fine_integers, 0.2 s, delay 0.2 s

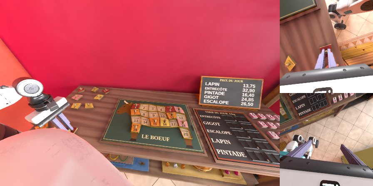R 335 -382 269, 0 0 -100, 0 -100 0, 128. L 138 498 26, 2 -9 -100, -95 -32 1, 11. Base. Head 36 38. Camera 140 51 467, 64 46 -62, 59 -81 0
33509,-38223,26898,31416,-24,3,12800,13825,49823,2628,25039,-17941,1097,1149,0,0,0,6276,6630

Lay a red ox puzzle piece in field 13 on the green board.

33510,-38222,26900,31415,-24,3,12800,13887,49742,4029,25045,-17953,1093,50,-2,-3,-1,6256,6630
